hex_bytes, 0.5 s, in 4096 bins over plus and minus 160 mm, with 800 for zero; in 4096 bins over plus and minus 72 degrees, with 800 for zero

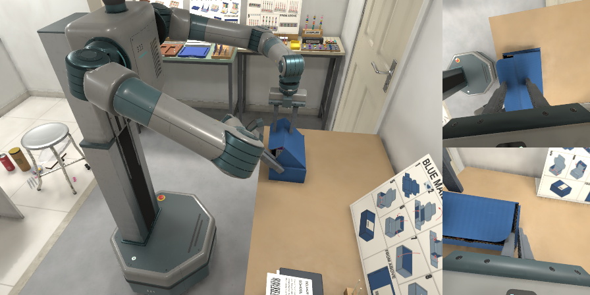R 194 745 769, 72 68 -14, -19 0 -98, 9. L 217 650 892, -1 100 0, 98 1 -19, 52. Base. Camera 1590, -2 64 77, 100 4 0

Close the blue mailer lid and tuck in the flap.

800800800800800800FFD80186F86C800800800986800800800
